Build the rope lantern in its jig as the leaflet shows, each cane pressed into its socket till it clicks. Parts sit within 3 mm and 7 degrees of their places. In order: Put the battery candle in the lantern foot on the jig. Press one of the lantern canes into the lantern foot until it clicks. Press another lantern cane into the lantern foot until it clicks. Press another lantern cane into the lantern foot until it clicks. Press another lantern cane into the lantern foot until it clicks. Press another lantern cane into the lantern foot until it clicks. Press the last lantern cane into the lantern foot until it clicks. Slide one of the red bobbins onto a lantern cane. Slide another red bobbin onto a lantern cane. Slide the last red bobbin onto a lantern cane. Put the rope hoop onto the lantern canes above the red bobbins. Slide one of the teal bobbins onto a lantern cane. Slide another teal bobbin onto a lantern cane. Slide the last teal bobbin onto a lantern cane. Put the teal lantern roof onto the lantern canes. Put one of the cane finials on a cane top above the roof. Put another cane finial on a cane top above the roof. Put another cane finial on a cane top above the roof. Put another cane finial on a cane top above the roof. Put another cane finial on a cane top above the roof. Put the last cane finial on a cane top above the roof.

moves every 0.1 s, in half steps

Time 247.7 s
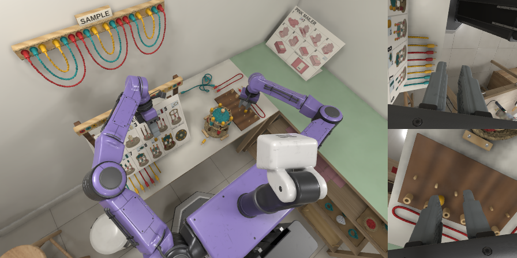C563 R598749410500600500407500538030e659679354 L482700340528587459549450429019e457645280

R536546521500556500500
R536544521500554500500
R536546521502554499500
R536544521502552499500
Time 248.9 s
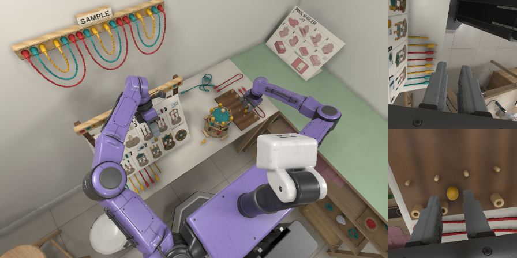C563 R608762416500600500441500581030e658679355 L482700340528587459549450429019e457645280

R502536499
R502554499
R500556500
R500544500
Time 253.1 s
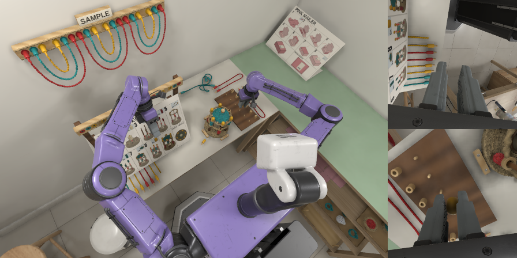C563 R593743408500600500403500474017e658678355 L482700340528587459549450429019e457645280

R478480487500452500500
R478480487500452500500
R478480487500450500500
R479480489500450500500
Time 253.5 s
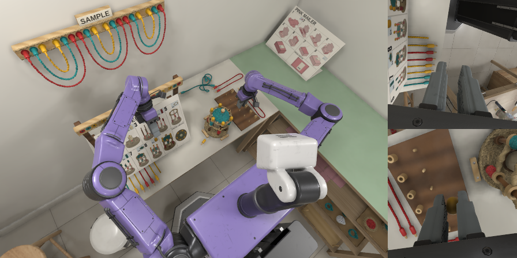C563 R590740406500600500413500451017e657676356 L482700340528587459549450429019e457645280

R478480487500450500500
R478482487500450500500
R478482487500450500500
R478482487500450500500
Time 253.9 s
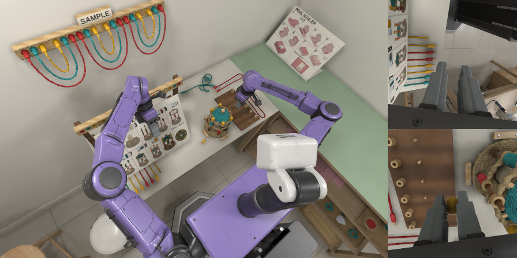C563 R587737404500600500428500431017e656675357 L482700340528587459549450429019e457645280

R479480489500450500500
R478480487500452500500
R478480487500452500500
R478480487500450500500e491494510
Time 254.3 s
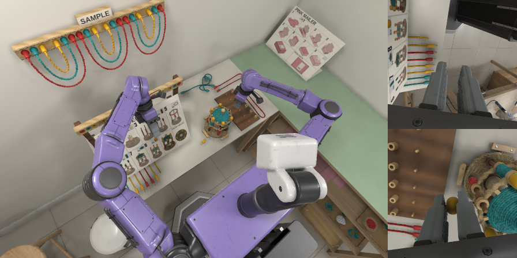C563 R584734402500600500448500415017e655673358 L482700340528587459549450429019e457645280

R478480487500450500500e491496510
R478482487500450500500
R478482487500450500500
R479482489500450500500
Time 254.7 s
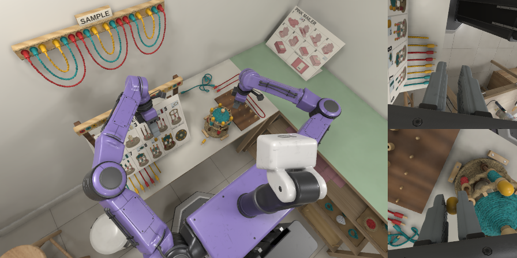C563 R580731400500600500471500404017e654673359 L482700340528587459549450429019e457645280

R479480489500450500500
R478480487500452500500
R478480487500452500500
R478482487500454500500
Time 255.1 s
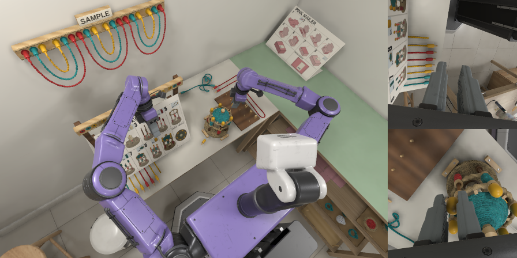C563 R577729399500600500496500400017e652671360 L482700340528587459549450429019e457645280

R481484488500456500500
R484486491500466500500
R490490495500474500500
hold
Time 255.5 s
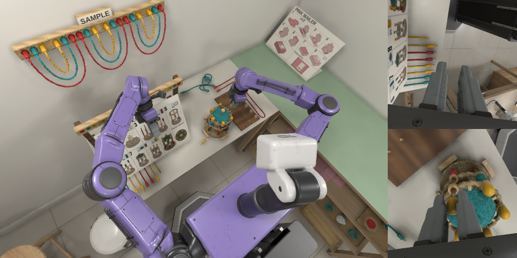C563 R575727397500600500516500401017e651670361 L482700340528587459549450429019e457645280

R497496499
hold
hold
hold
R499514498
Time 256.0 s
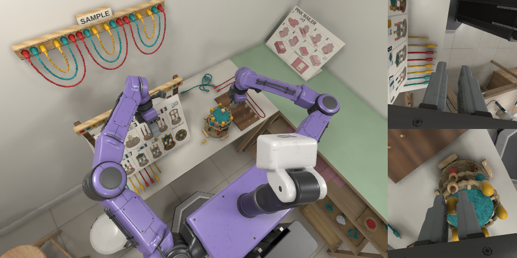C563 R574726397500600500519500402017e651669361 L482700340528587459549450429019e457645280

R499528498
R499544498
R500550500
R500550500
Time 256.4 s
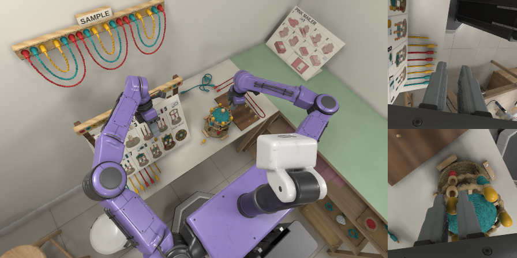C563 R574732397500600500519500402017e650670362 L482700340528587459549450429019e457645280

R500544500
R500530500
hold
hold
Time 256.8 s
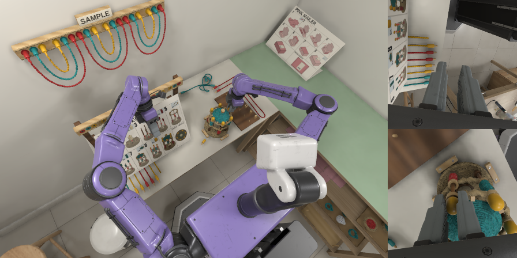C563 R574737397500600500519500402017e650671362 L482700340528587459549450429019e457645280

hold
hold
R500502500500500500510
hold
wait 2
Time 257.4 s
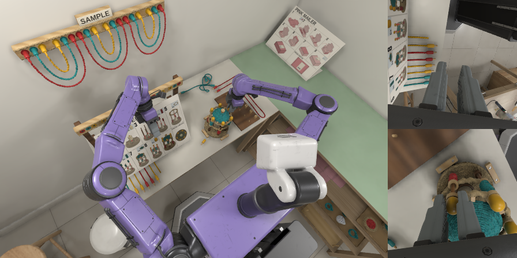C563 R574737397500600500519500402017e650671362 L482700340528587459549450429019e457645280

hold
hold
R499496498
R499486498
R500472500
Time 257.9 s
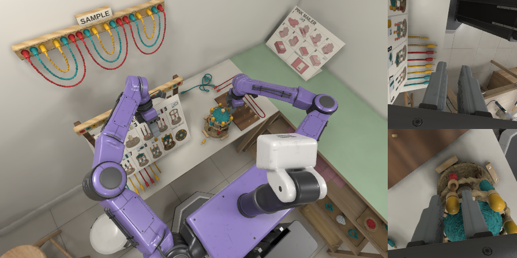C563 R574737397500600500519500402027e650671362 L482700340528587459549450429019e457645280

R507446506
R515424511500504500500
R526424518500518500500
R534436522500532500500
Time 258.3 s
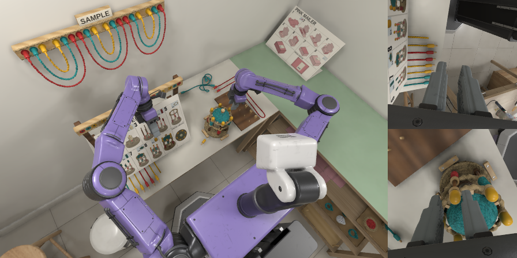C563 R576728398500600500517500401027e651670361 L482700340528587459549450429019e457645280

R543452529499542498500
R549462535499548498503
R555466539499550498500
R558468540500550500500
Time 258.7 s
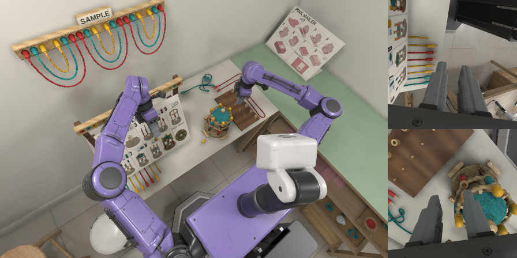C563 R582721403500600500495500400030e654671359 L482700340528587459549450429019e457645280

R557470538500548500500
R552472536500544500500
R541478529500536500500
R530484523500526500500
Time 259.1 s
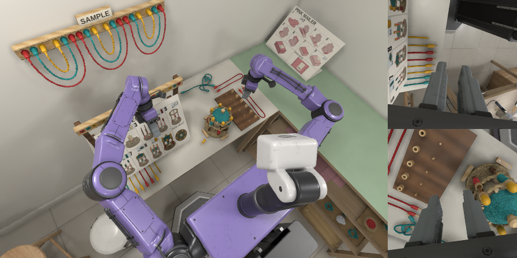C563 R590717408500600500472500404030e656673357 L482700340528587459549450429019e457645280

hold
R509496507
hold
hold
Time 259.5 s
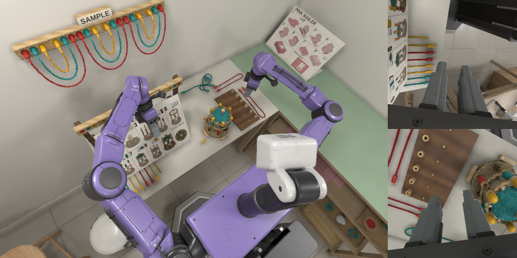C563 R593716410500600500466500406030e656673356 L482700340528587459549450429019e457645280

hold
hold
hold
hold
